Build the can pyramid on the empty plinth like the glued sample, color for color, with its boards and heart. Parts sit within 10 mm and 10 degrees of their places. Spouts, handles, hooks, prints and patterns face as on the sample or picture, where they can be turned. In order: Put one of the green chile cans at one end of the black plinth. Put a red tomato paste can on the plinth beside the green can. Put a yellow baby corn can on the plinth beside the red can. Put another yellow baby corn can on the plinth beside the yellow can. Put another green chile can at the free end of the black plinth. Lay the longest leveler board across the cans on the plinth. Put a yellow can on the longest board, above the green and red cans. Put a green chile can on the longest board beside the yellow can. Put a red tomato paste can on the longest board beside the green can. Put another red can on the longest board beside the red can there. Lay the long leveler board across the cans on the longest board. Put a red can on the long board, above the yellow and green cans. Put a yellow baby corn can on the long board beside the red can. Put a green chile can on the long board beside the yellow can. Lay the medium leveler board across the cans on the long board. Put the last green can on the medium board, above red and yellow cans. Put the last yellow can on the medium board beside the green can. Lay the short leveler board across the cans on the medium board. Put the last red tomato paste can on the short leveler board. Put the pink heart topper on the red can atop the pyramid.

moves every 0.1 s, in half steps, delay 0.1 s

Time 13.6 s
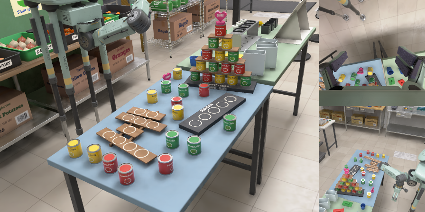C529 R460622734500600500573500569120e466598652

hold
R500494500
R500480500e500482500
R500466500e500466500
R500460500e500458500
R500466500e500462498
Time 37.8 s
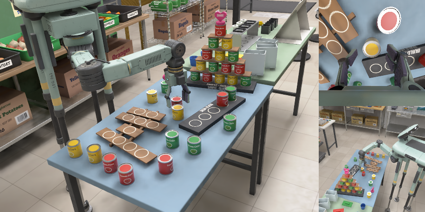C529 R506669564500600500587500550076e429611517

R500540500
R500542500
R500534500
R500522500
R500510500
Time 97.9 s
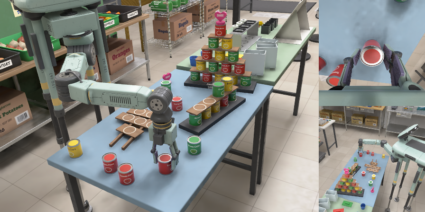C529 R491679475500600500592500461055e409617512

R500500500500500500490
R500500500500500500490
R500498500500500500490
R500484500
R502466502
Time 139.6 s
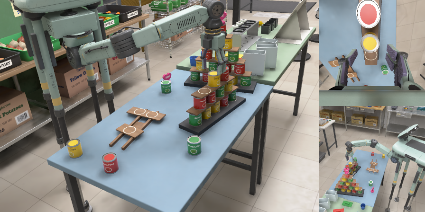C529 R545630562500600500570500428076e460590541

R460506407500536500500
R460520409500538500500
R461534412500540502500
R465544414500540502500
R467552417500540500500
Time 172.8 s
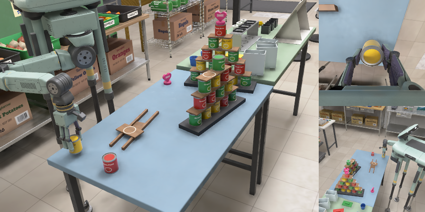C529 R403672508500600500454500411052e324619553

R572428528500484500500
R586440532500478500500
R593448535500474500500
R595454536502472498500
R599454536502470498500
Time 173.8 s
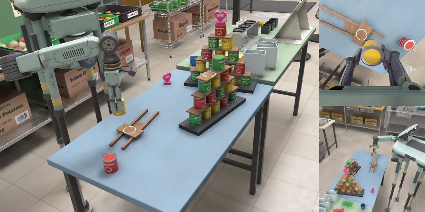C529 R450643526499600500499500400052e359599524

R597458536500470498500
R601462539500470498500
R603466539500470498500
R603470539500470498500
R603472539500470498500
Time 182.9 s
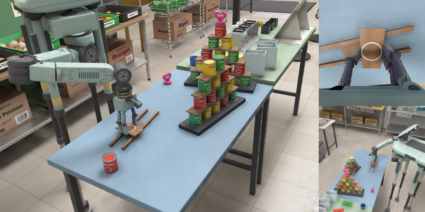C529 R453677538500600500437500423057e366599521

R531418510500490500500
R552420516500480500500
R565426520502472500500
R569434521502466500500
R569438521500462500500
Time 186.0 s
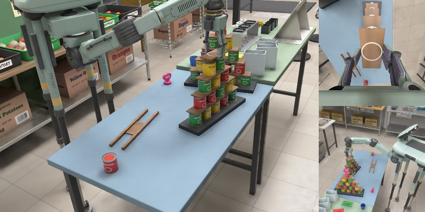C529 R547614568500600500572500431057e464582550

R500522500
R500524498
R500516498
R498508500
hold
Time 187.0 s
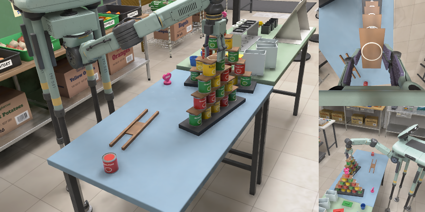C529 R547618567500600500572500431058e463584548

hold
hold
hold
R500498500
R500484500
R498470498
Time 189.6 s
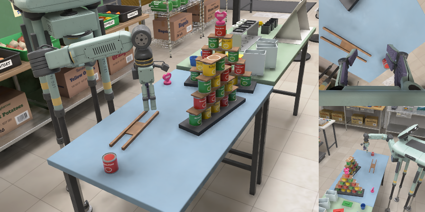C529 R477639510501600500512500401076e388595516

R426550440500524502500
R426550440500524500500
R426552440500524500500
R425552442500524500500
R429554442500520502500
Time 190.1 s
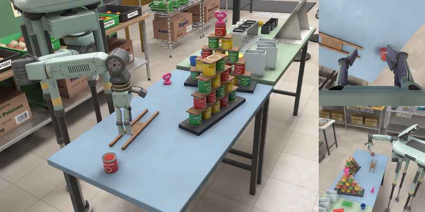C529 R457653494500600500488500401076e370602518

R438552450498514502500
R450546460498508500500
R465538471500504500500
R481528484
R491520492
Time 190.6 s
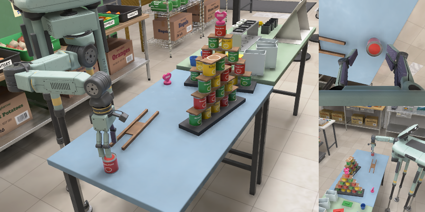C529 R441666482500600501477501403076e361609521

R496510497
hold
hold
R500514500e498514500
R500528500
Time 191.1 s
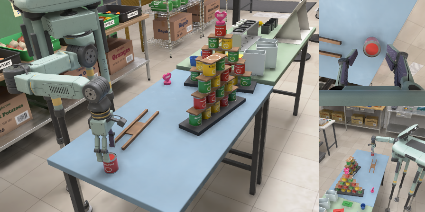C529 R440668481500600500477500403076e360610522

R500540500
R500542500
R502534502
R502520500
R500510500
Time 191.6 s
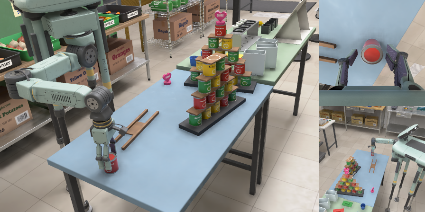C529 R440677481500600500477500403076e360615521

hold
hold
hold
R500498500498500500460
R500500500500500500460
R500500500500500500460
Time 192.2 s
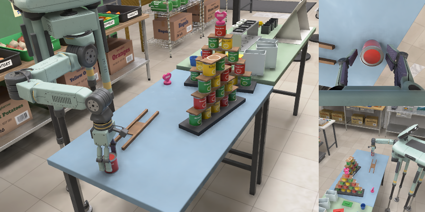C529 R440679481500600500477500403076e360616521

R500500500500500500460
R500500500500500500460
R500500500500500500460
R500500500500500500490
R500500500500500500490
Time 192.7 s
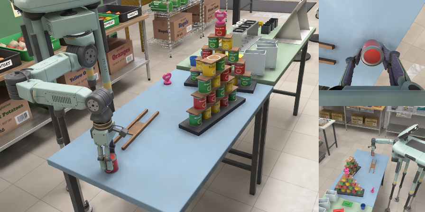C529 R440679481500600500477500403053e360616521

R500500500500500500490
hold
R500492500
R500476500
R507454505
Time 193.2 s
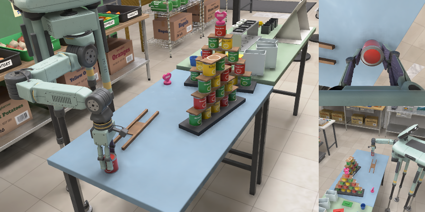C529 R440678481500600500477500403052e360616521

R519430516500498500500
R537418529500494500500
R551420542500488500500
R566426553500482500500
R569434555500478500500
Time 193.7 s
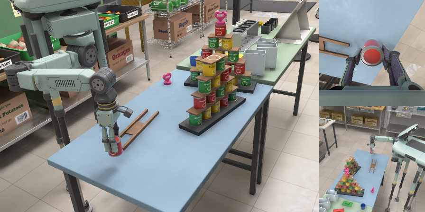C529 R448661487500600500481500402052e364606520

R573438556502476500500
R573440558502476500500
R573440558500476500500
R569438557500476500500
R571432558500476498500e568472494
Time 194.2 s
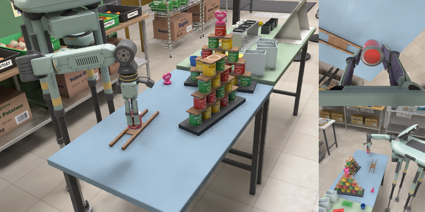C529 R466644502499600500502500400052e379597517

R569430555500476498500
R568432553500476500500
R571436556500476500500
R576442561500474500500
R578452563500474500500
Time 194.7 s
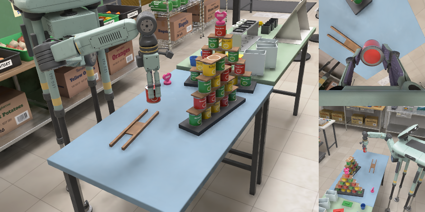C529 R485626517500600500525500403052e398588517

R579456565500476500500
R581460566500476498500
R581464566500476498500
R583466566500476500500
R581468566500476500500
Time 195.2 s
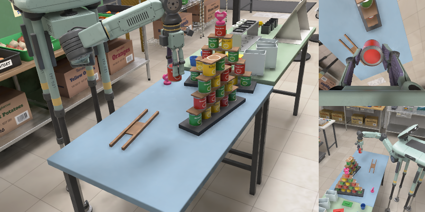C529 R507615535500600500547500412052e422582523

R583472566500476498500
R583472568500476498500
R583474566498476498500
R583478566498478498500
R581480566500482498500
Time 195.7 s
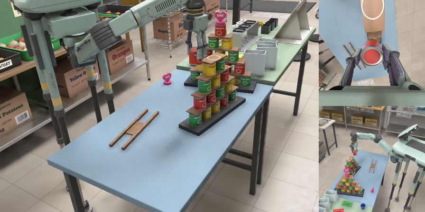C529 R529607553499600500565500424052e447578536

R571486558500488498500
R557494545
R539502530498498500500
R522508514
R509508506
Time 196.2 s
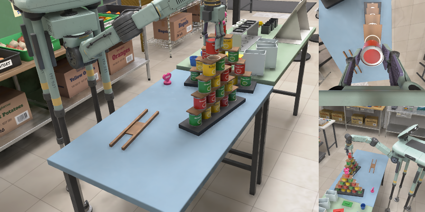C529 R546604567499600500573500431052e464578553

hold
R500500500
hold
hold
R500510500
R500520500
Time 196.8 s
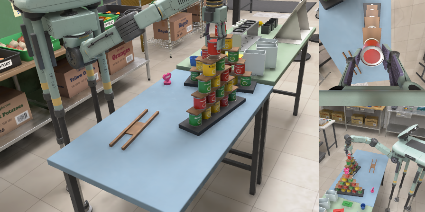C529 R547606568500600500572500431052e465579554

R500522500
R500516500
R498508500
hold
hold
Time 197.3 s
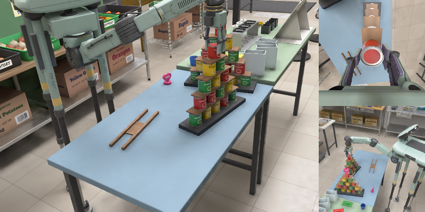C529 R547610568500600500573500431052e464580551

hold
R500502500500500500520
hold
hold
hold
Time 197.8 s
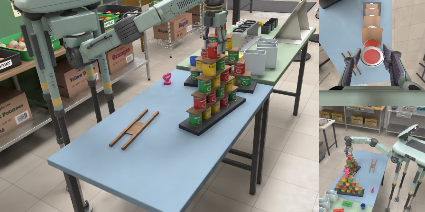C529 R547610568500600500573500431061e464580551

hold
hold
R500490500
R500474500
R497456506
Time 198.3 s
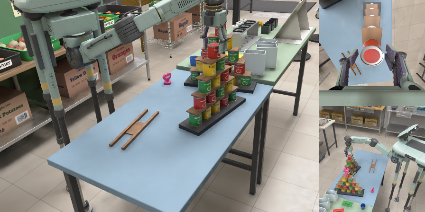C529 R547609567500600500572500431072e464580552

R493442515
R481448537
R466468565
R452494585
R448516592
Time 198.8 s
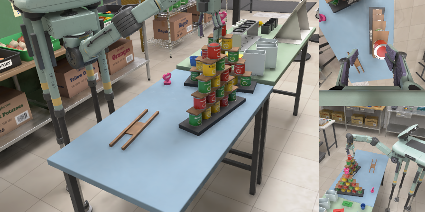C529 R542597578500600499573499431072e463574556

R448532594502498500500
R448544594
R451552589
R451560589502498500500
R454566585
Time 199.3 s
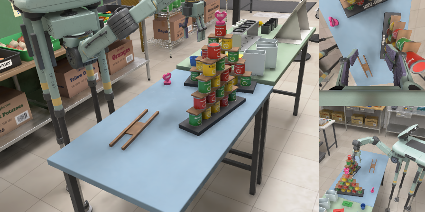C529 R528608602501600499573499432072e459574551

R455570579502498502500
R457576578
R460578574502498500500
R458578572e531542506
R458576574e541556510
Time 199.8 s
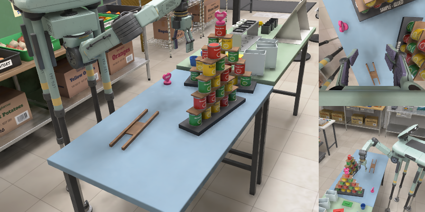C529 R516627623501600499574499433072e463579551

R458576576502498500500e541548520
R460572574
R458572576
R458574576
R460574572500498500500
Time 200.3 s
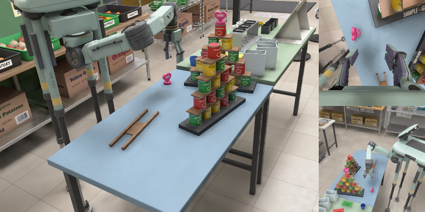C529 R505647643500600500575499434072e473589557

R463574568
R467570559502498500500
R476554542
R485542526
R492528513
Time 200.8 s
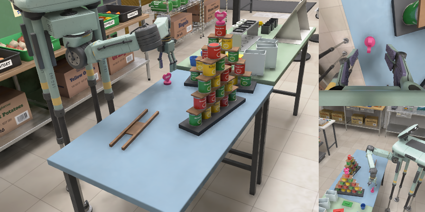C529 R496666659500600500576500435072e481596570

R497516506
R500506502
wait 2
R500500500
hold
R500506500500502500468
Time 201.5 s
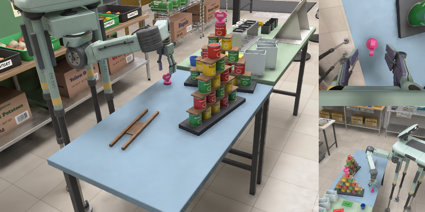C529 R496668659500600500576500435072e482597570

R500514500500506500500
R500526500500512500500
R502538500500518500500
R500542500500516500500
R500540500
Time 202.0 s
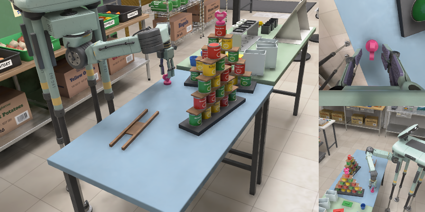C529 R496675659500600500569500428049e483599571

R500534500
R500522500
R500512500
hold
R500502500
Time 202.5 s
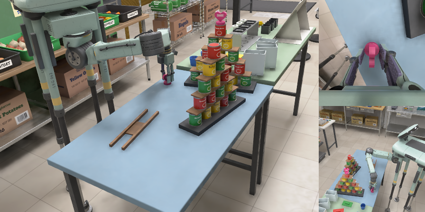C529 R496681659500600500568500426040e484602572

hold
R500500500
R500498500500500500460
hold
R500500500
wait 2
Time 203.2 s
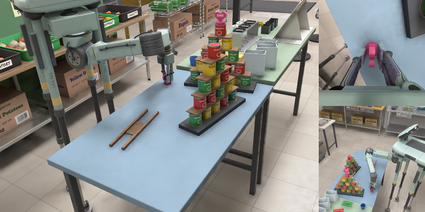C529 R496681659500600500568500426021e484602572

hold
hold
hold
hold
hold
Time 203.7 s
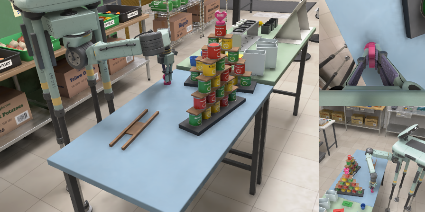C529 R496681659500600500568500426011e484602572

R500492500
R500478500
R503456494
R509432485
R515416472
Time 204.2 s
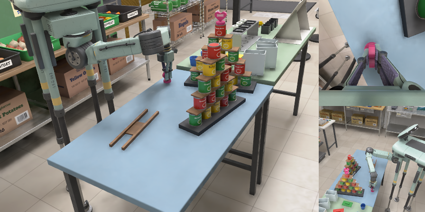C529 R496677659500600500568500427011e483600571

R522414457
R530414447500498502500
R534418439
R534418439e469478460
R533416441498498500500
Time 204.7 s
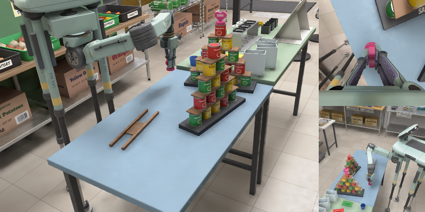C529 R503652646500600500569500427011e474589559

R531416445
R530410449
R527414450500498500500
R532416445
R536426435
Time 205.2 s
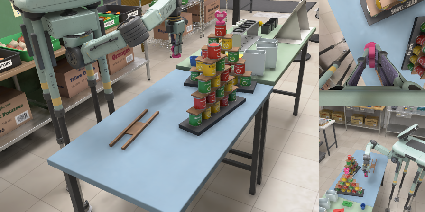C529 R511630633500600500570500428011e468583554

R539434430
R543438422498498500500
R545444421
R545448419500498500500
R548452417
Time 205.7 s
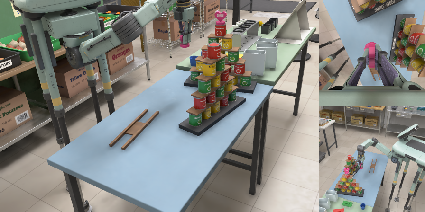C529 R521612613500600500571500429011e463579551

R548454415498498500500
R546458417
R548458415498498498500
R548460415
R548464413
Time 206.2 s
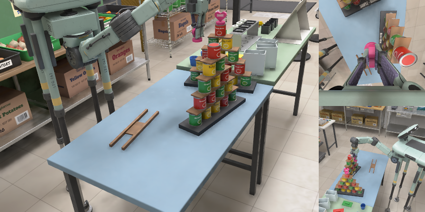C529 R534600591499600501572501430011e462576552

R547470419498498500500e516482535
R542476428e515480541
R532486445e514484537
R523496462e510494524
R516504479
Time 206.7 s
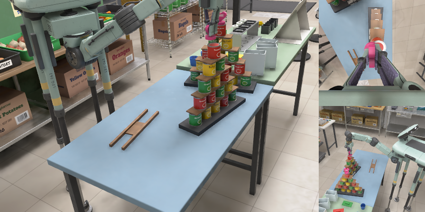C529 R546592570499600501573501431011e466572562

R508508491
hold
hold
R500500500
hold
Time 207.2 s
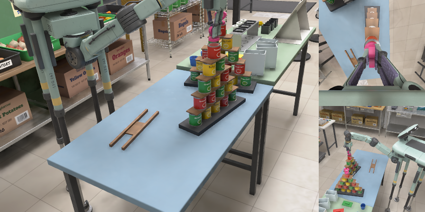C529 R547593568500600500573500431011e467573562

R500506500
R500516500
R500522500
R502520500
R500512500
hold
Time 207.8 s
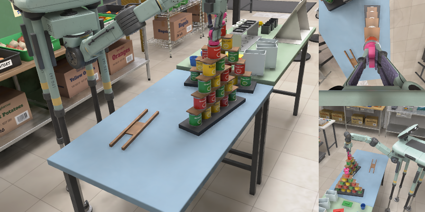C529 R547597568500600500573500431011e466574559

hold
hold
R502502500500500500540
R500502500500500500540
R500500500500500500540
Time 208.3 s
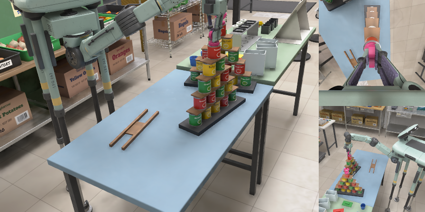C529 R547598568500600500572500431013e466574559

R500498500500500500540
R500500500500500500540
R500500500500500500534
R500500500
hold
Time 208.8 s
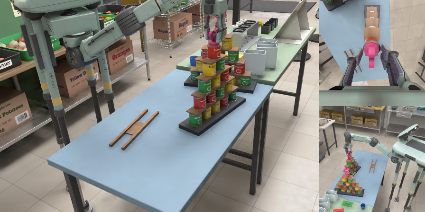C529 R547598568500600500572500431058e466574559

hold
hold
R500498500
R500486500
R498474498
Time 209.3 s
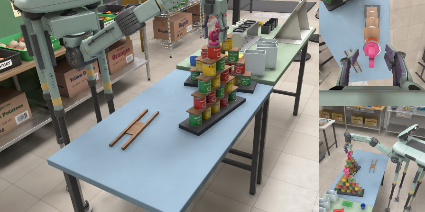C529 R547597568500600500573500431070e466574559

R484468487
R465472469
R444484449
R430496436
R423502431
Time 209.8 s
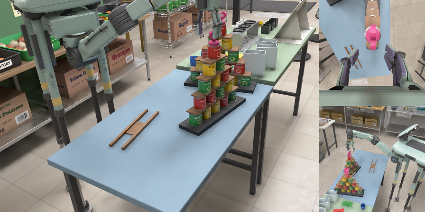C529 R539591560500600500572500431070e460571554

R421504431
R429502434
R438498440
R450494450
R466492465
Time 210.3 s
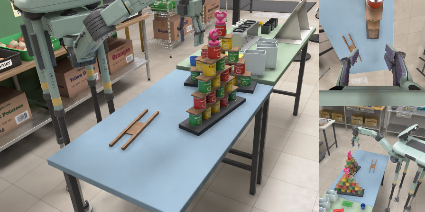C529 R520591542501600500572500431070e440570537

R478494478
R486496485
hold
hold
hold
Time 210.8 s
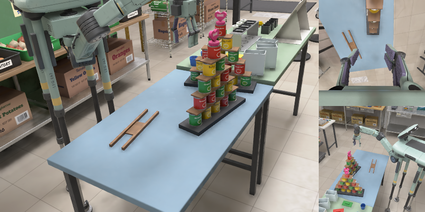C529 R515590538500600500573500431070e435570534

hold
hold
hold
hold
hold
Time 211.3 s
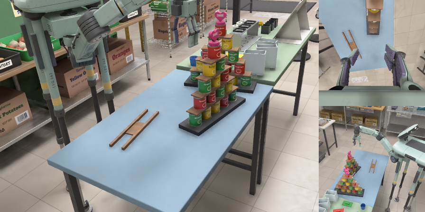C529 R516590538500600500572500431070e435570534

hold
hold
hold
hold
hold
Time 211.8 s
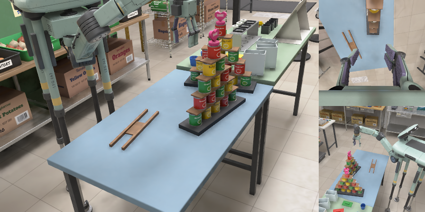C529 R516590538500600500572500431070e435570534

done
